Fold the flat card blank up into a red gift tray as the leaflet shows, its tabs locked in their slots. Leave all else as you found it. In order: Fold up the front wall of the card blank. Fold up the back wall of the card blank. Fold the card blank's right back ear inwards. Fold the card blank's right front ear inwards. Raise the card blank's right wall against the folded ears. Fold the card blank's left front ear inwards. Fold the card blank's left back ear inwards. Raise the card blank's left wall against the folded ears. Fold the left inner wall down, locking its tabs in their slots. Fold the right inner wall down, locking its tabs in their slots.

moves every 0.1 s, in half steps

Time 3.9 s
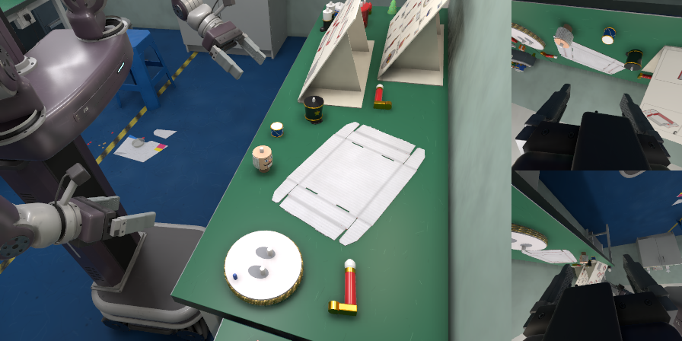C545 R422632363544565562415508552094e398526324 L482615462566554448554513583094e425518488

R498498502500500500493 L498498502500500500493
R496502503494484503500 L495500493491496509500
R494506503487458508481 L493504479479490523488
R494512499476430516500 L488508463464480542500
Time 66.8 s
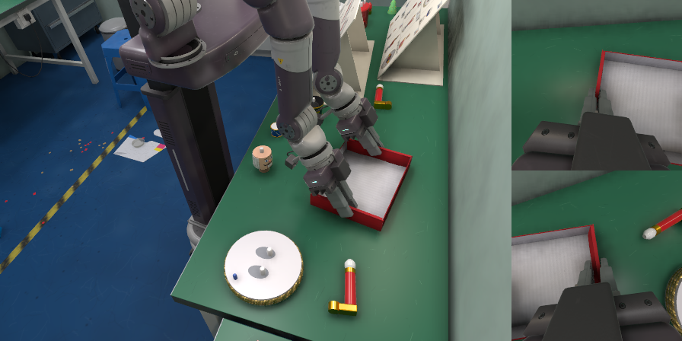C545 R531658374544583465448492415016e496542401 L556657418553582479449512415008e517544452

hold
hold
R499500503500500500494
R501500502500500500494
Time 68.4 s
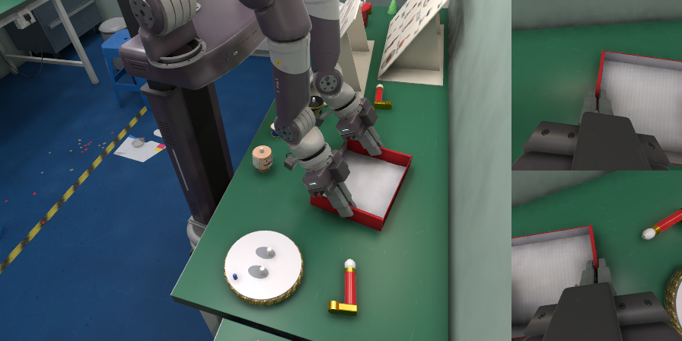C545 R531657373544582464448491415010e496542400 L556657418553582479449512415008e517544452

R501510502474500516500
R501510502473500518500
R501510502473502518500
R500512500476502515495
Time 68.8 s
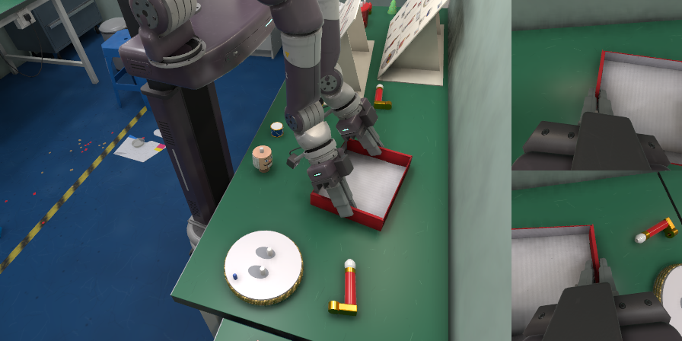C545 R531657373535579450450470418014e501543406 L556657418553582479449512415008e517544452

hold
R500512500495502503494
hold
hold
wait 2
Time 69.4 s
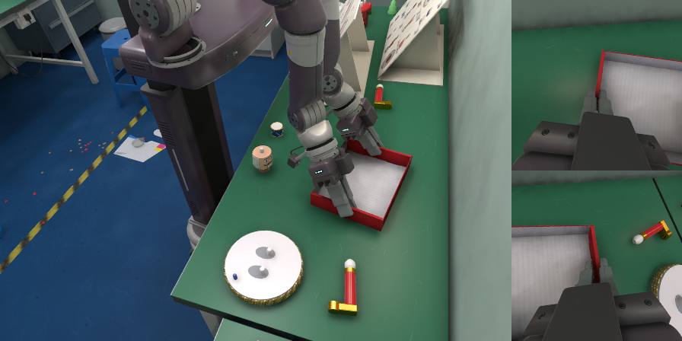C545 R531657373534578447451466420015e503544408 L556657418553582479449512415008e517544452

R501512502512500494500
R502512504526500484500
R502514504531502482500
R502514504528502485500
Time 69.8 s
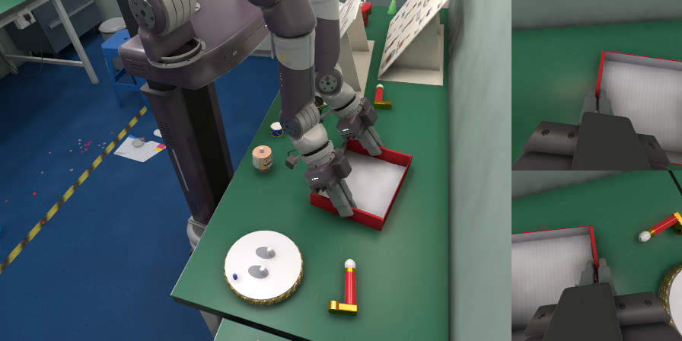C545 R531657373541581458449483416011e498542403 L556657418553582479449512415008e517544452

R502514504523500488496
R502512504518500491500
R501512502502500499500
R500512500485500510497
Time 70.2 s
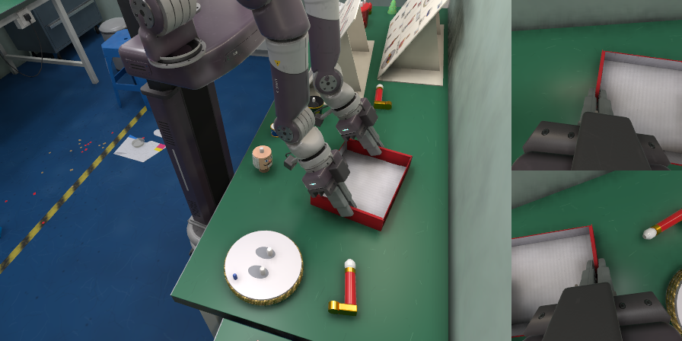C545 R531657373545583466448493415009e495542400 L556657418553582479449512415008e517544452

R500512500476500515497
R501512502474502516500
R500512500473502517500
R500514500473502517500
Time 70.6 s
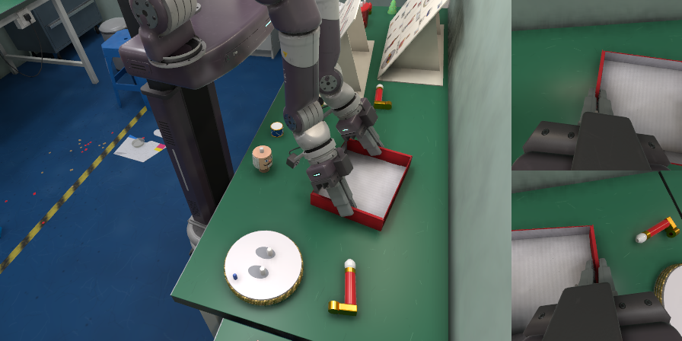C545 R531657373536579451450472418013e500543406 L556657418553582479449511415008e517544452

R500514500483502511500
R500514500494500505495
hold
hold
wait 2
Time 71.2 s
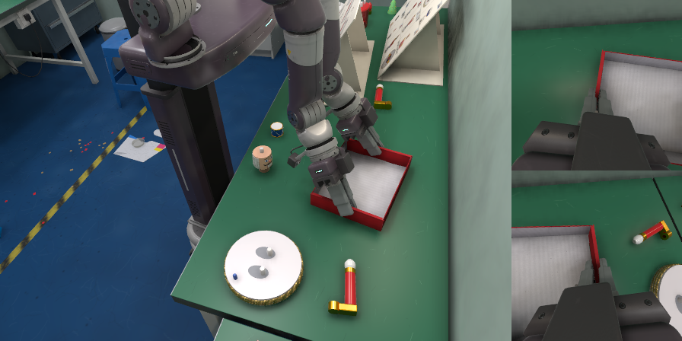C545 R531657373534578447451467420013e502544409 L556657418553582479449511415008e517544452

R502500499500500500500 L502500499500500500500
hold
hold
hold
L497500504502500499497
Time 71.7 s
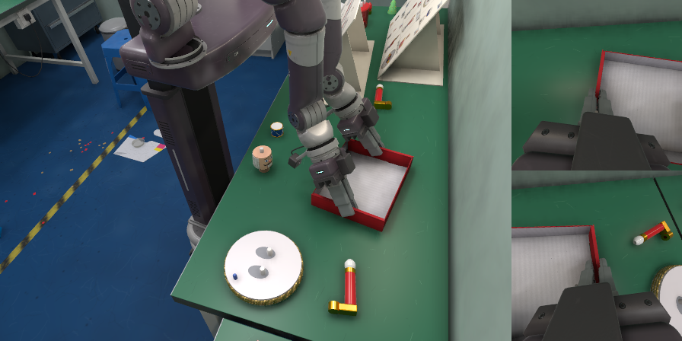C545 R531657373534578448451468419013e502544408 L557657418553582479448511415008e517544452

R499498503500500500500 L499498503500500500500
hold
hold
hold
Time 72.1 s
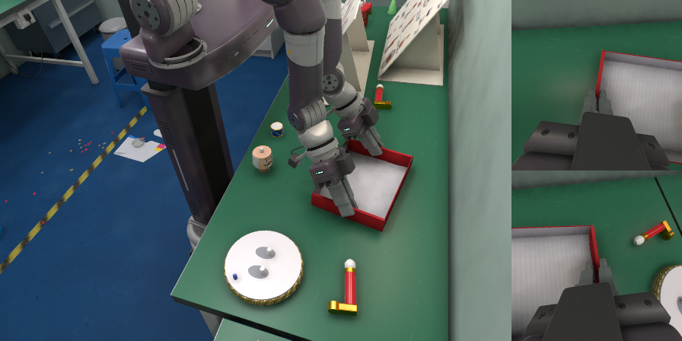C545 R531657373535579449451469419013e501543408 L556657418552582478448510415007e517544452

R499498503500500500500 L499498503500500500500
hold
hold
hold
R499498503498500501510 L499498503502500499514
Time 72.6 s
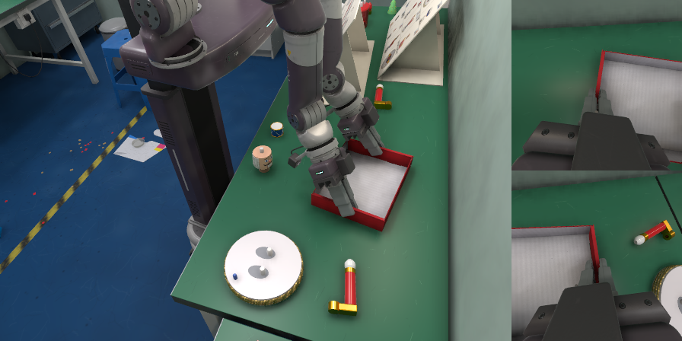C545 R531657373535579450451470418013e501543408 L556657418552583477448509415007e517544452

R499498503498500501509
hold
L499500503
hold
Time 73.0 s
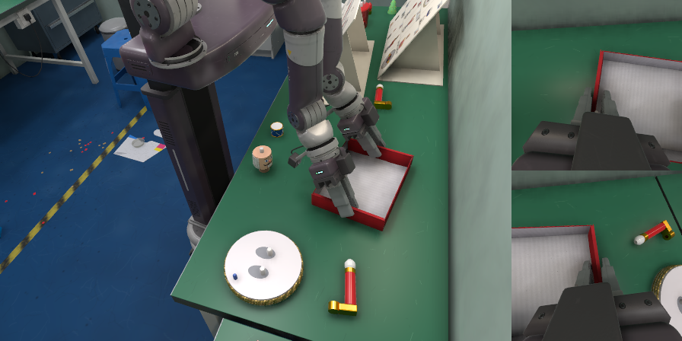C545 R531657373535579449451469419022e501543408 L556657418552583478448510415021e517544452

R499490503504502498500 L497490504502500499500
R501478506513502491500 L495478503504500498500
R500466509519500488500 L493464499504500495500
R502458508519500488500 L494458497506500495500
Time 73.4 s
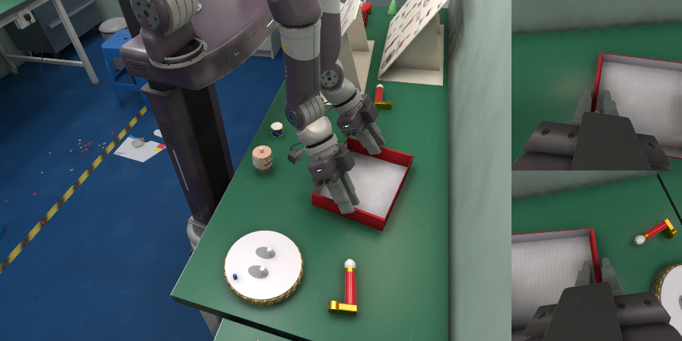C545 R532654374537580454449476417022e498539407 L556654418553582479448512415021e516540452

R496468497512500494500 L501468506
R487486484505500497500 L510486520
R488504481 L512506523
R494514492 L507516514
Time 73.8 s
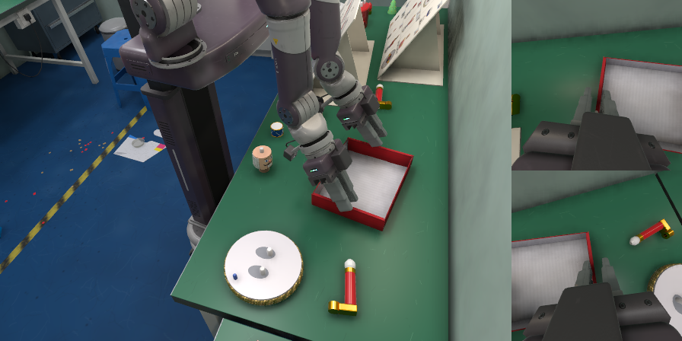C545 R530650371541582459448484416022e494535403 L557649420554582481448515416021e516537453

R498516501 L502516504
R497516504 L499512503
L499514503
L500514504503500501500
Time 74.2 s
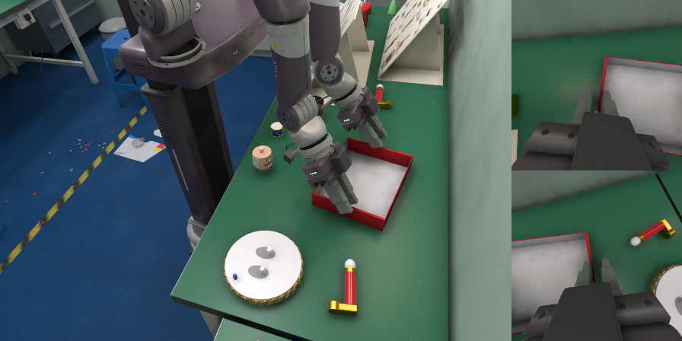C545 R530651371542581459448484416021e495537403 L557650420555581481449515415021e516539453

hold
hold
hold
R494486505509500495500 L497484506498500501500
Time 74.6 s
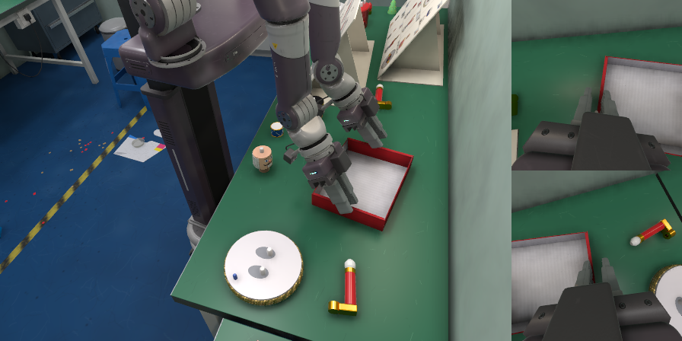C545 R530651371542581459448485416021e494537403 L557651420555581481449515415021e516539453

R490458507518500486500 L494454510492502502500
R489432508519500481500 L490430512487502500500
R480426513520500478539 L482426521488500499539
R473430517520500478500 L476430528488500499500
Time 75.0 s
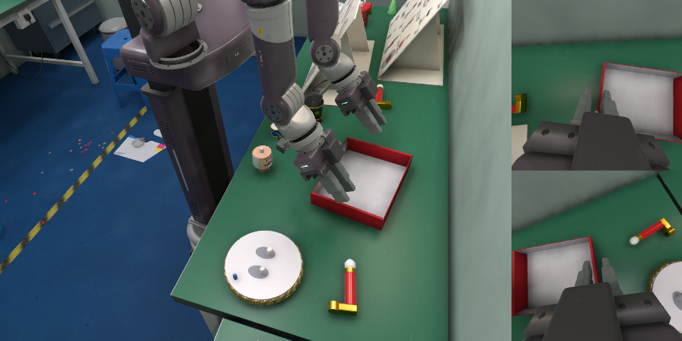C545 R527640372551580470447502415023e486526401 L555639422554580475448509415028e515528458

R468436517520500478540 L476434533488500499540
R463440515521500480540 L476442537487500500535
R461448516519500481500 L477450539488500499500
R474466511513500486500 L484468526493500499500
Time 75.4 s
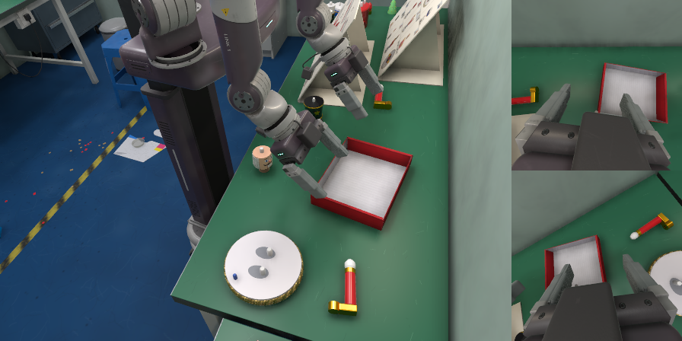C545 R520628375562576480449521417094e475517398 L550627429554577467447501415094e511516467

hold
hold
R501500502
hold
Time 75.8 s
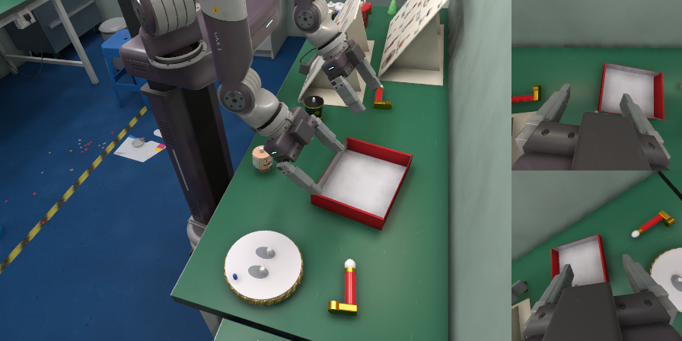C545 R519627376564574482449524417094e473516397 L550625430555577466447500415094e510515468

L498498505
R496496505
R496496505
hold
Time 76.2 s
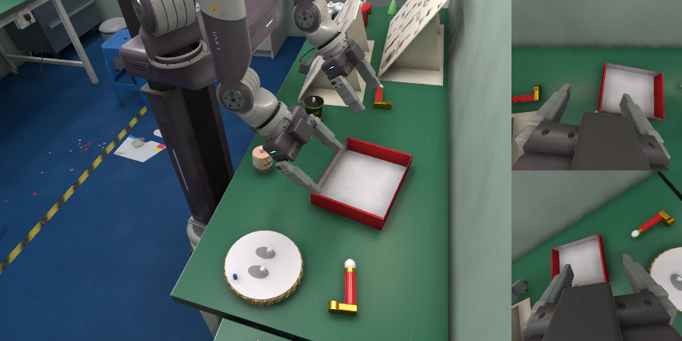C545 R518626376565574482449524417094e473516397 L549625430555577466447500415094e510515468

hold
hold
R497498504
hold
hold
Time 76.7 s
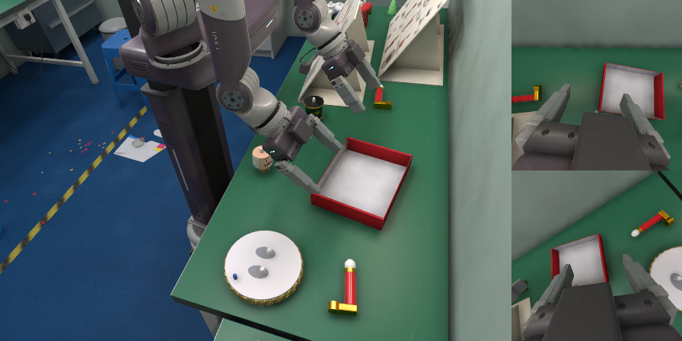C545 R518626376565574482449524417094e473515397 L550625430555577467447500415094e510515468

hold
hold
hold
hold
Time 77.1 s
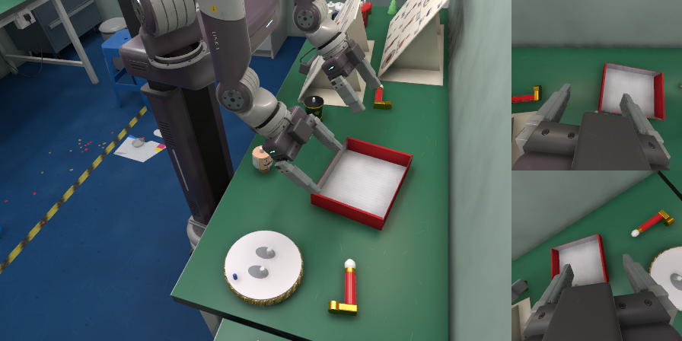C545 R518626376565574482449524417094e473515397 L550625430555577467447500415094e510515468

hold
hold
hold
hold
